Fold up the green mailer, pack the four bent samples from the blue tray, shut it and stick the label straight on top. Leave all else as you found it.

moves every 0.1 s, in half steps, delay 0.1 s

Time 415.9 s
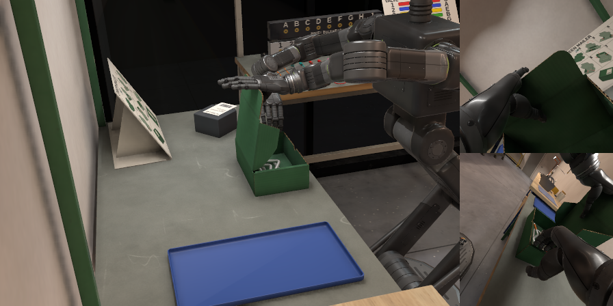C526 R528679658501597474510474404050t515514625i521579625m504579625r488580622l473582609e567639755 L502641612432573491572568509096t512488627i526359600m504348603r483358601l468376585e572593548

L496514500498500528500t502504500e485528513
L500518500498500528500e485526513
L504522502498500528500t503502500
L508528502500500524500t504501500
R503512499 L504528502501500516500
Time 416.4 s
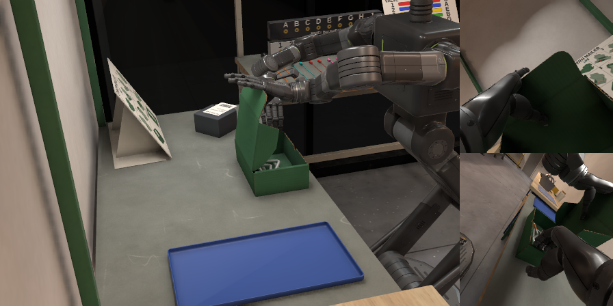C526 R528679658501597474510474404050t515514625i521579625m504580625r488580622l473582609e567639755 L503640613418556489556583506096t513494627i526359600m504348603r483358601l468376585e570597550

L498526499
Lt497500500
Lt494500500
Lt494499500
Rm501498501 L496506498503500503500
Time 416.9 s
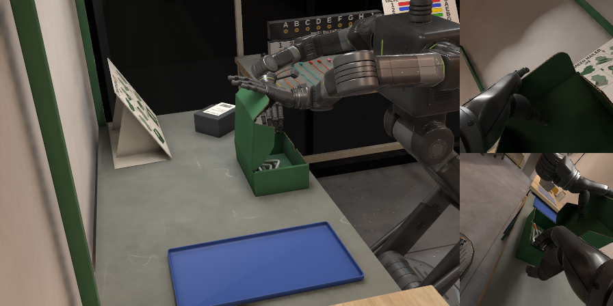C526 R528679658501597474510474404050t515514625i521579625m504580625r488580622l473582609e567639755 L503643613416553489552585506096t512494627i526359600m504348603r483358601l468376585e568601552

Lt498500500
hold
L501514498
L513528501503500499500
L519544502502502496500e493526510
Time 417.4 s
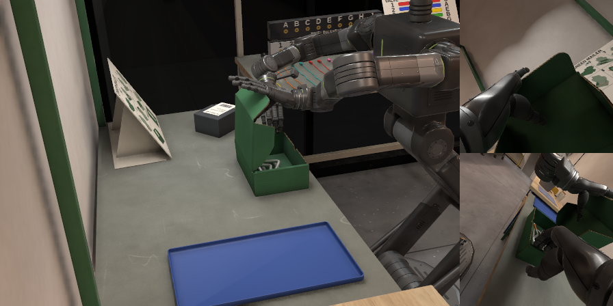C526 R528679658501597474510474404050t515514625i521579625m504580625r488580622l473582609e567639755 L504644613415552489552585506096t509493627i526359600m504348603r483358601l468376585e568601552

Rm501497501 L516552503e491530509
L508554502501500503500e491544511
L498556499501500507500e494564504
L488552497500500513500e498574499
L478552494500500520500e501584503
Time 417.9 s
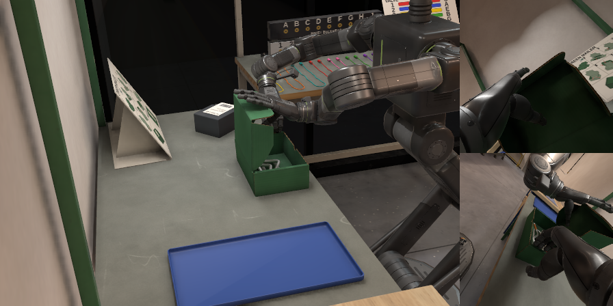C526 R528679658501597474510474404050t515514625i521579625m505579625r488580622l473582609e567639755 L506655614414551490550586506096t509493627i526359600m504348603r483358601l468376585e567610553

L478542494499500522500e502572505
L486526496l501499499e502544505
Rm500498501 L495510498499500506500l501499498
hold
hold
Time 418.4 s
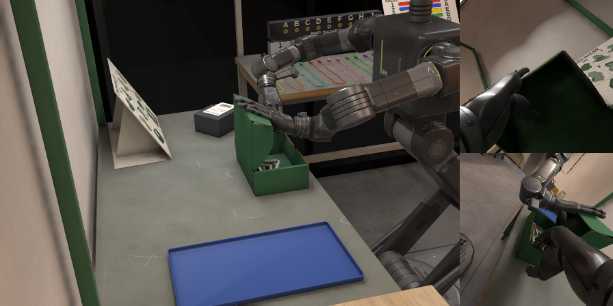C526 R528679658501597474510474404050t515514625i521579625m504579625r488580622l473582609e567639755 L503661613409541489541591505096t509493627i526359600m504348603r483358601l469375584e567622554

L515486500503500484500e512498475
L533466504505500469500e518486460
L546448506507500461500e517466462
L549444503506502463500e515452467
L560442484503506464500l499497496e529440445
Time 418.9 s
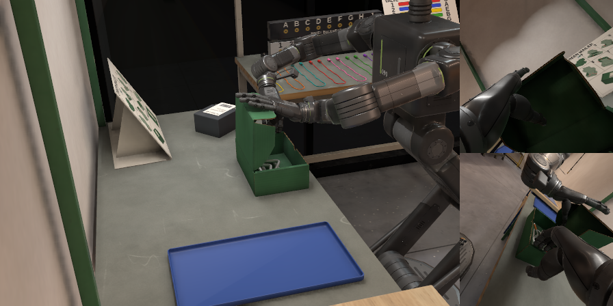C526 R528679658501597474510474404050t515514625i521579625m504579625r488580622l473582609e567639755 L510655614419558490558581507096t509493627i526359600m504348603r483358601l470377586e569619548

R504506502 L572440463502510466500e549436426
R504482500 L580436444502512466500e571434412
R504452500505502498500 L582438441502514466500e586434408
R502432505507510499500m500499500 L577448436502516468500e607438406
R502436514510518498500m499501499 L568464432500518467500
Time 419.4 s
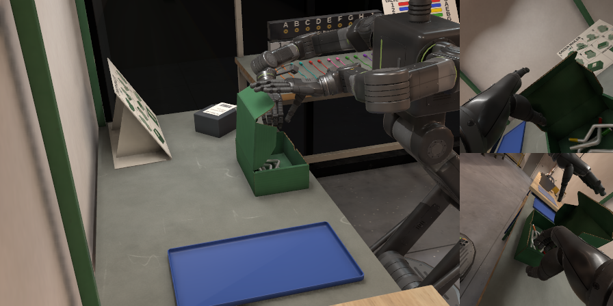C526 R528673658502597475509475403049t514514625i521579625m505578626r488580622l473582609e566638755 L528641605439579498579561502096t509493627i526359600m504348603r483358601l469376584e582604531

R502448521512528497500 L555482424498518466500
R500454524515534496500t501500500 L549494417496520465500
R499458526515538496500m500501500 L549504412496520465500
R499460526515538496500 L547508412495520467500
R499460526517538497500 L544508413495520467500
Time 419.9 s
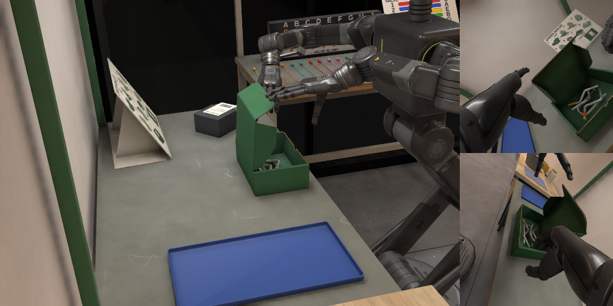C526 R528662664500599486483487402050t515514625i521579625m504579625r488580622l473582609e568629760 L543639585464593503592536487096t509493627i526359600m504348603r483358601l469375584e615599511

R498460528517538497500 L541508415495520467500
R498460528515538496500 L534516430495524472500
R496460527515538496500 L522526451495530478500
R493454519512540497500 L508538473494534484500
R490448508511540496500 L498544486495538491500
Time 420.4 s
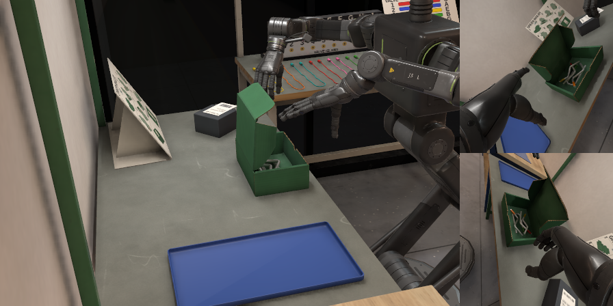C526 R528652671501600500452500412050t515514625i521579625m504579625r488580622l473582609e569623762 L552644569487599504593514466096t509493627i526359600m504348603r483358601l469375584e638604506

R483440494508540497500 L493550492496540494500
R478434486505540498500 L492552494495540496500
R477430478503540497500 L494550495495538496500
R477430478502542496500e449466453 L495550498495538496500
R478428477501542498500e453458450 L495550498495540496500e471498506
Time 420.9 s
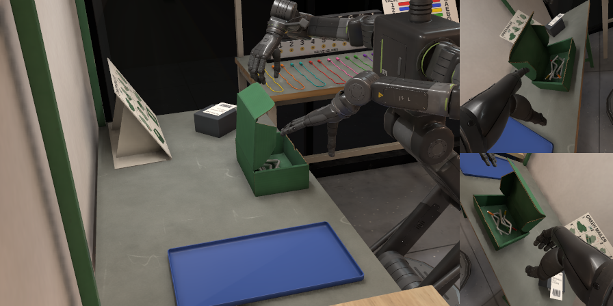C526 R523637669504600503425505434050t515514625i521579625m504579625r488580622l473582609e560618755 L550656567494600504578507437096t509493627i526359600m504348603r483358601l469375584e636607506

R479432475503540499500 L495550498495540496500
R475444458503534497500 L494546495495540496500
R473462435504526495500 L495552496495538496500
R469478409502518495500 L495558496495534496500
R469488394502514495500 L495564498495528496500
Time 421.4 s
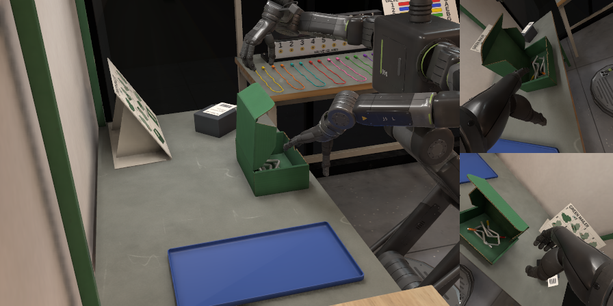C526 R517624658508600504410509458050t515514625i521579625m504579625r488580622l473582609e547608739 L549669566499600502553502415096t509493627i526359600m504348603r483358601l469375583e628607507

R469494385502512495500 L498566499497518497500
R469494385502510495500 L500562500
R468492387502510495500 L502548501499502502500
R470492387502510495500e485470379 L503532503e493504501
R471494386501512494500e496468379 L503516503
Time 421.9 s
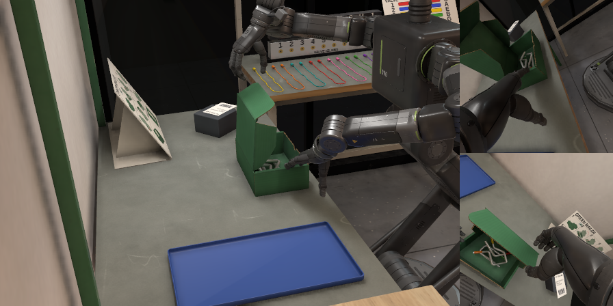C526 R509622630515599506407516467050t515514625i521579625m504579625r488580622l473582609e537603710 L548683565500600500543500410096t509493627i526359600m504347602r483358601l469375583e621612508

R471494394501510494500e507458389 L504508502m500502503
R481496432500508496500e509468427 Lm501504506
R490496473e507478470 Lm501504506
Re502496501 Lm501508510
Lm500506507
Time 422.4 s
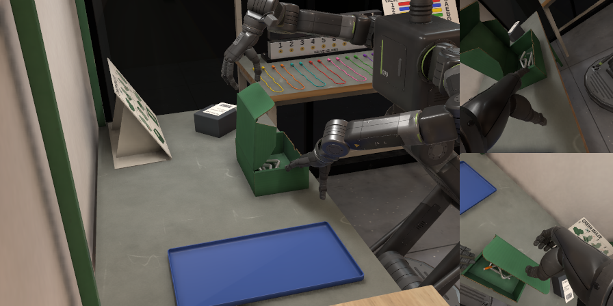C526 R504621612519598506406520474050t515514625i521579625m504579625r488580622l473582609e538595689 L548684565499600502544502410096t509493627i526359600m505345600r483358601l469375583e621612508

Lm500502502
R503516503499498502500 Lm500498497
R506546507 Lm500498497
R512564512499498502500 Lm500500499
R520560514498498505500 Lm500503504
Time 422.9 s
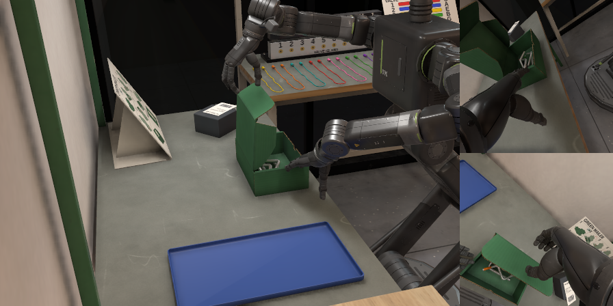C526 R505627613518598506406519473050t515514625i521579625m504579625r488580622l473582609e537597690 L549685565499600502544502410096t509493627i526359600m504343597r483358601l469375583e621612508

R535544514495498515500 Lm501508509
R550532516494500523500 Lm500510511
R561526517492500527500 Lm500510511
R561528515491500529500t499500500 Lm500510511
R558532513491500529500e500512529 Lm501510510
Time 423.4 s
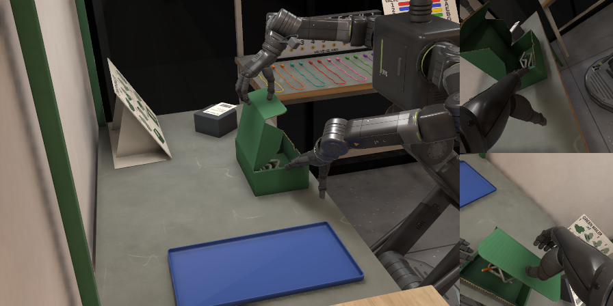C526 R514637616502600501404502472050t516514625i521579625m504579625r488580622l473582609e536605700 L548684566499600502543502410096t509493627i526359600m504346601r483358601l469375583e621612508

R555538514492500527500 Lm502510511
R549542514492500523500 Lm502511511
R535546510494500517500 Lm502511511
R519552507498500510500 Lm502510510
R505558502499500506500 L504506500495500496500m502510510
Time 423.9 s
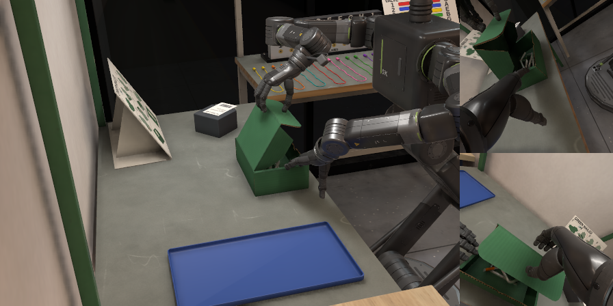C526 R525647618482598494406481472050t515514625i521579625m504579625r488580622l473582609e536609704 L548684566498600502544503410096t509493627i526359600m504347602r483358601l469375583e621612508

R503562503498500508500
R507564503496500514500e500536500
R511552505495500515500e500528500 Lm502510509
Rt500502499 Lm502509509
Rt500504499 Lm502510510
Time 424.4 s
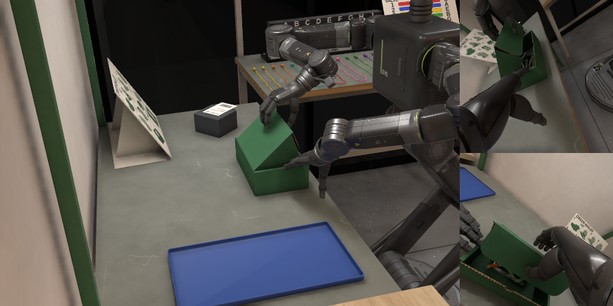C526 R527660618474596492408472473053t515511625i521579625m504579625r488580622l473582609e536617704 L548684566498600502544503410096t509493627i526359600m504347602r483358601l469375583e621612508

R495502502
Rt500505500 Lm502511511
hold
hold
hold
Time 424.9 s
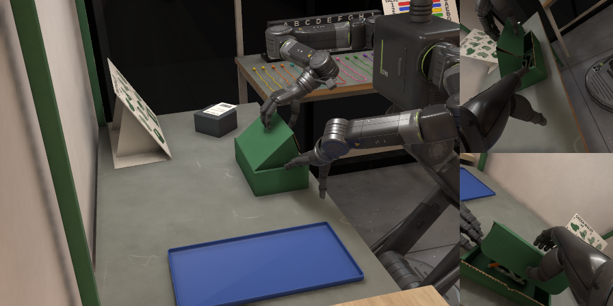C526 R527660618473596492408472473051t515513624i521579625m504579625r488580622l473582609e536618704 L548684566498600502544503410096t509493627i526359600m504347602r483358601l469375583e621612508

R505518504495500515500t500505501
R514534508493500530500
R520550509491498533500
R518550508491500529500t500505500
R516546507497500512500e503532488
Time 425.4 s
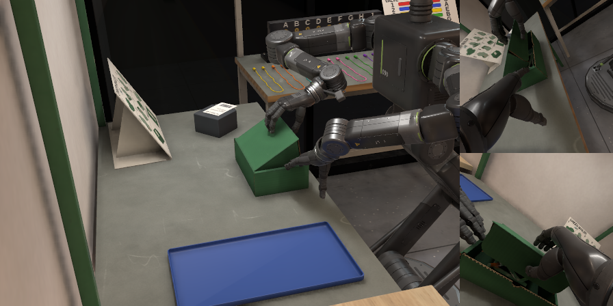C526 R530666619458590487414456474050t515515625i521579625m504579625r488580622l473582609e536623702 L548684566498600502544503410096t509493627i526359600m504347602r483358601l469375583e621612508

R516534507502500490500i500500501e502512495 L502506501
R516520507508500473500
R516508507512500464500
R516506507513500462500t500499500i500498500m500497500 L504504500
R513510506511500461500t500497500 L507498494
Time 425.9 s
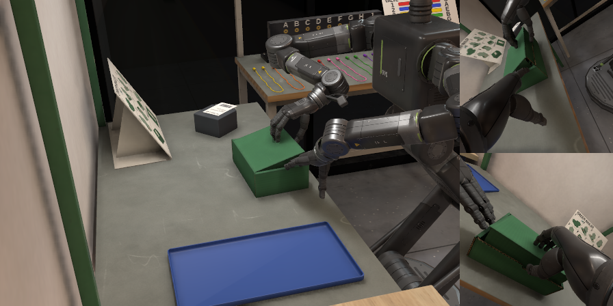C526 R534673621471595491409470472048t515518625i521580626m504582626r488580622l473582609e536626702 L548684566498600503544503410096t509493627i526359600m505347603r483358601l469375583e621612508

R509522504510500465500m501496499 L515470472m500510509
R505528502510500469500t500498500 L522442453495498496500m500509508
R504522502507500481500 L520434461495486496500m499499499
Rt500499500i500500499 L517444482494472495500m499493494
Rm499501501 L514454498492464494500m499493493
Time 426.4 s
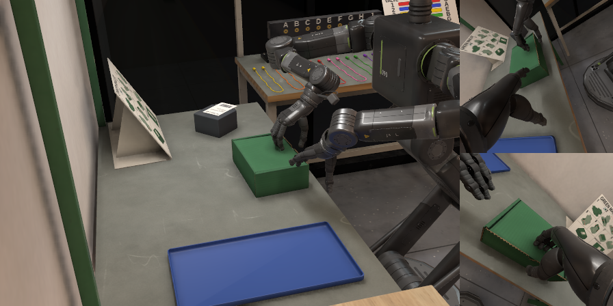C526 R537678621494600498404494471049t515515625i521579626m505578625r488580622l473582609e537628704 L552675558501600500549500413096t509493627i526359600m505354610r483358601l469375583e629610506

L511456501492462494500m500495495
R501500503 L510456502494464493500
Ri500500501m500502501 L511456501494462493500
Rm500502500 L511458501494462493500
L511458501493462492500
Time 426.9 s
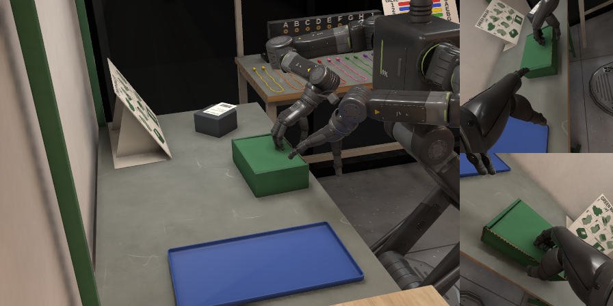C526 R537678621494600498404494471049t515515625i521579625m504578625r488580622l473582609e537628704 L555664557507600496573492433096t509493627i526359600m505348603r483358601l469375583e635608506

L511458501494464493500
L511460501494466495500e508480502
L508472502495476496500e504486500
hold
Rm500499500
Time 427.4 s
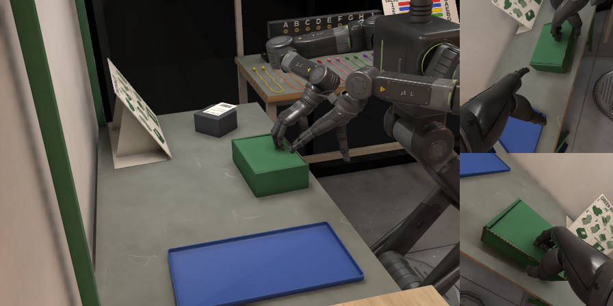C526 R537678621494600498404494471050t515515625i521579626m504580625r488580622l473582609e537628704 L557656557512599494588486454096t509493627i526359600m505348603r483358601l469375583e637605506

Ri500500499
L499498502
hold
hold
Ri500500501 L499498506
hold
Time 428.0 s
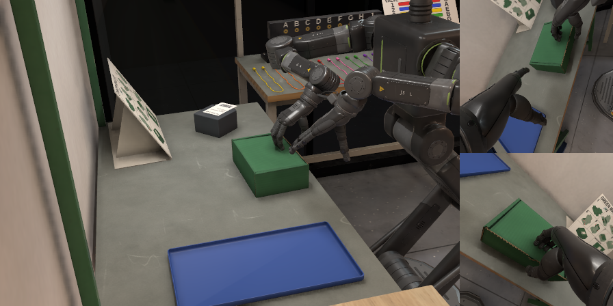C526 R537678621494600498404494471050t515515625i521579625m504579625r488580622l473582609e537628704 L557656557513599494588486454096t509493627i526359600m505348603r483358601l469375583e637605506

L501496507
hold
L501498503
hold
R501496503
R501476503e496482498
